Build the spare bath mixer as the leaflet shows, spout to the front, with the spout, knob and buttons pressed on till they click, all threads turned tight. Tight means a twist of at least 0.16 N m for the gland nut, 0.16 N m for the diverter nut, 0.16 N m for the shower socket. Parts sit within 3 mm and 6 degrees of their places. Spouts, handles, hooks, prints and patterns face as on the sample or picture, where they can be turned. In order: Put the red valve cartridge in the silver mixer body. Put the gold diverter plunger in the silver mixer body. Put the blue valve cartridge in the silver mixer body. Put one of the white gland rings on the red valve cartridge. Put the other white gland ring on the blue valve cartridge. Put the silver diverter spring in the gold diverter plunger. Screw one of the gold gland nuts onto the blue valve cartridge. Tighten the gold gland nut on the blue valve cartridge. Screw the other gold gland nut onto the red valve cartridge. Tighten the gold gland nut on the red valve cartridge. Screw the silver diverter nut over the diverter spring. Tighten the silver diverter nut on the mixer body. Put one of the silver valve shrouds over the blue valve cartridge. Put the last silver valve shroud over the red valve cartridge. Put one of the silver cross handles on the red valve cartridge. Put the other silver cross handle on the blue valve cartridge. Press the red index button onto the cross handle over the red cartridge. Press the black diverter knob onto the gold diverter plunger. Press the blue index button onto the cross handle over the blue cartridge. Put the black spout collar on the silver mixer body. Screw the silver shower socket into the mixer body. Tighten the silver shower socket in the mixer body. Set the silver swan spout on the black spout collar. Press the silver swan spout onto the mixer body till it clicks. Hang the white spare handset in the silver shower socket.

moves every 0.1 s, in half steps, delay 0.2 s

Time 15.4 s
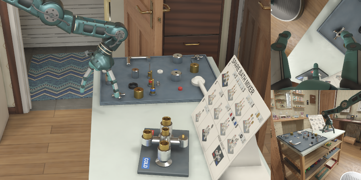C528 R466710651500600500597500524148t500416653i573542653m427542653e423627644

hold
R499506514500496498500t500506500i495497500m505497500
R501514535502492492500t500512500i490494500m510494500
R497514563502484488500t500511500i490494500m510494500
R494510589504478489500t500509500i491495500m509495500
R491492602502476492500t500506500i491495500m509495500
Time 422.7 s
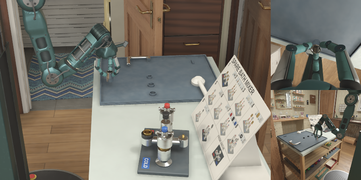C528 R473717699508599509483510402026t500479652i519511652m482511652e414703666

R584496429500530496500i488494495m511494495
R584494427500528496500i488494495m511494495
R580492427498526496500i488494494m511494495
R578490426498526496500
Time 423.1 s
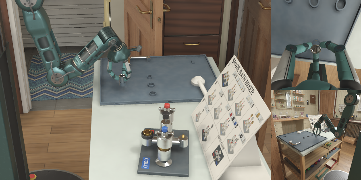C528 R487717687512599508464512407026t500479652i519511652m482510652e421701665

R576488422500526496500
R574488420500526496500i488494495m511494495
R571486418498526496500i488494495m511494495
R567484416498524496500i488495495m511495495
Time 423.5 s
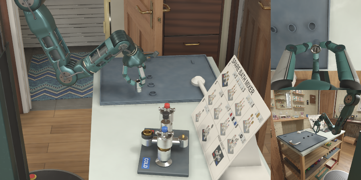C528 R506715668516599505445513417026t500479652i519511652m482510652e435697658

R563480414500524496500i487494495m511495495
R561478412500524498500i487495494m511495495
R559478410500524498500t500511496i487495494m511495495
R557476410500524498500i487495494m511495495
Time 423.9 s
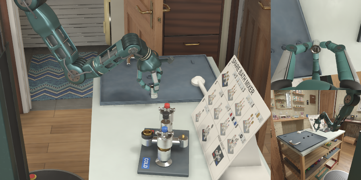C528 R521711649518598502431514429026t500479652i519511652m482510652e446690651

R553472408500524498500i487495494m511495495
R549470406500522500500i487495494m511495495
R543468405500522500500i487495494m511495495
R539466403502522500500i487495494m511495495
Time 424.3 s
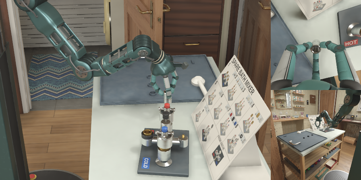C528 R533706630518598499420514442025t500479653i519511652m482510652e455680641

R535464401502524500500i487495494m511495495
R531464401500524502500i487495494m511495495
R523464399500524502500i487495494m511495495
R513464398502522504500i487495494m511495495
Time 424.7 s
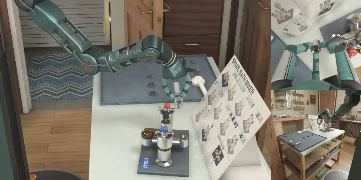C528 R541699608517599498411514457025t500479653i519511652m482510652e463667630

R503468396502522504500i487496494m511495495
R493472398500522504500t500511495i487496494m511495495
R485482412500520506500i487496494m511495495
R484488434500514504500i487496494m511495495
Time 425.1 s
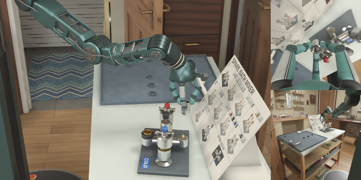C528 R544692586513599497405511473025t500479653i519511652m482510652e466650618

R489492462500508502500i487496494m511495495
R496496486i487496494m511495495
Ri487496494m511496495
Ri487496494m511496495
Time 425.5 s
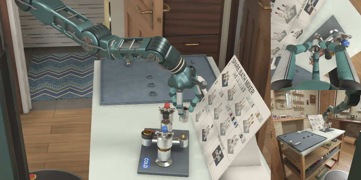C528 R541690574510599497402509482025t500479652i519511652m482510652e466641613

Ri487496494m511496495
R500504500i487496494m511496495
R500518500i487496495m512496495e500518500
R500534500i487496495m512496495e500538500
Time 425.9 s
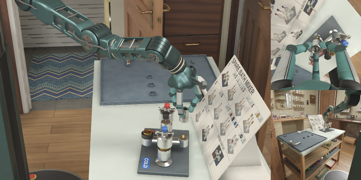C528 R541690574510599496402509482025t500479652i519511652m482510652e466641613

R500546500i486496495m512496495e500548500
R500544500i486496494m512496495e500546500
R500538500i486496494m512496495e500542500
R498522500i486496494m512496495e500528500
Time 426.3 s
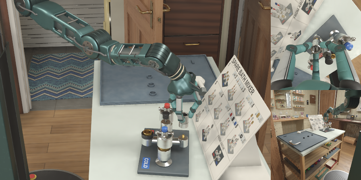C528 R541697574510599496402509482025t500479652i519511652m482510652e466648613

Ri486497494m512496495
R500498500i486497494m512496495
Ri486497494m512496495
Ri486497494m512496495
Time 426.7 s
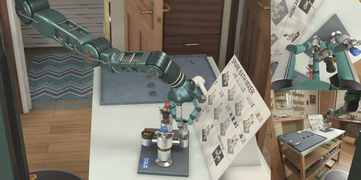C528 R541702574510599496402509482025t500479652i519511652m482510652e466654613

Ri486497494m512496495
R500502502i486497494m512496495
R500508502i486497494m512496495
R500514502i486497494m512496495
R498516502i486497494m512496495
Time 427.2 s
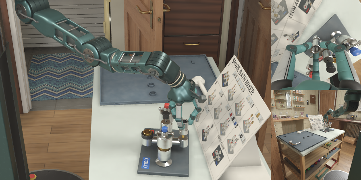C528 R541703574510599496402509482025t500479652i519511652m482510652e466654613

R500512500t500510495i486497494m512496495
R500506500i486497495m512496495
Ri486497495m512496495
Ri486497495m513496495
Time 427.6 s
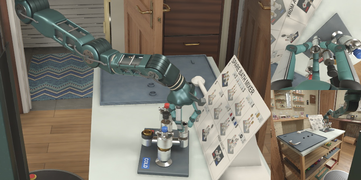C528 R541706574510599496402509482025t500479652i519511652m482510652e466655613

Ri486497495m513496495
Ri486497495m513496495
Ri486497495m513496495
Ri486497495m513496495
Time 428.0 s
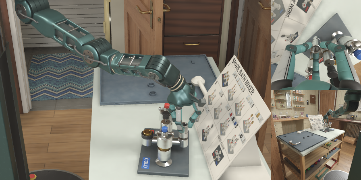C528 R541706574510599496402509482025t500479652i519511652m482510652e466655613

Ri486497495m513496495
Ri486497494m513496494
Rt500510496i486497494m513496494
Ri486497494m513496494
Ri486498495m512496495
R500500502i486498495m513496495
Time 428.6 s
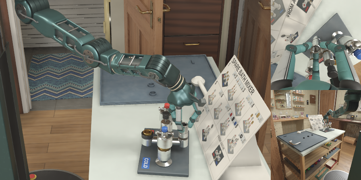C528 R541706574510599496402509482025t500479652i519511652m482510652e466655613

R500504502i486498495m513496495
Ri486498494m513496494
R500502500i486498494m513496494
Ri485497494m512497495
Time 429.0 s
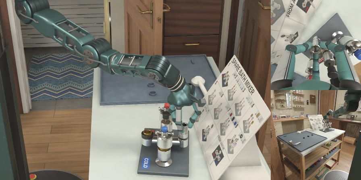C528 R541706574510599496402509482025t500479652i519511652m482510652e466655613

Ri485497495m511497496
R500500502500504500500i485498495m512497495
R500500502504526498500i485497495m512496495
R500502502506554498500i485498494m513496495
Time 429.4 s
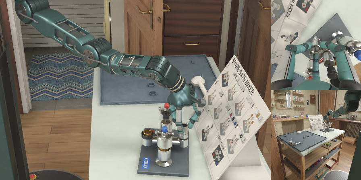C528 R541706574510599496402509483025t500479652i519511652m482510652e466655613

R500502504506568498500i485498494m512497495
R500502504506568498500i486498494m512496494
R500502502504544498500i486498495m513496495
Ri486498495m513496495
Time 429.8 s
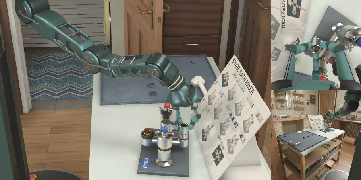C528 R541706574510599496403510521025t500479652i519511652m482510652e466662617

R500500502500504500500i486498495m512496495
Ri486498495m513496495
Ri486498495m513496494
R500502502t500508497i489497496m510497496
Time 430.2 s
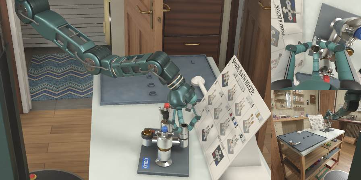C528 R541706574510599496407511534025t500479652i519511652m483510652e466665619

R500502502500498500500t500503499i496499499m504499499
Rt500499500i501500500m499500500
R500502502500496500500t500499500m499501500
Rt500499500i501501500m498501500
R500500502492502502500t500498500i502501500m498501500
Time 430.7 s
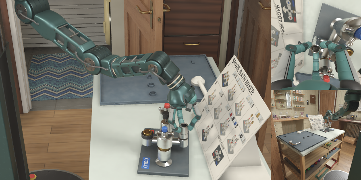C528 R541706574510599496406511532029t500477653i521512652m482511652e466665619

R500498504484506503500t500497500i502501500m497502500
R502498504480504503500
R502498504480500503500m497501500
R500498502484472506500
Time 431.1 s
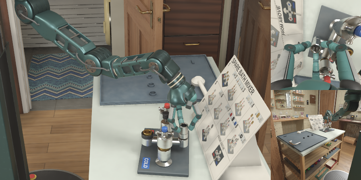C528 R541706574509599489407512533033t500474653i522513652m479512652e466667621

R498500500488440512500
R500498498492424514500
R500498498495420516500
R500500498495420516500
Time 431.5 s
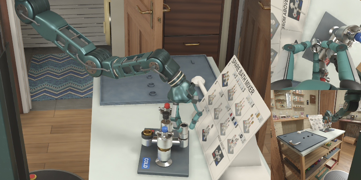C528 R541706574507598480400507497036t500474653i523513652m477513652e466667621

R500498500494424514500
R500498500498450508500
hold
hold
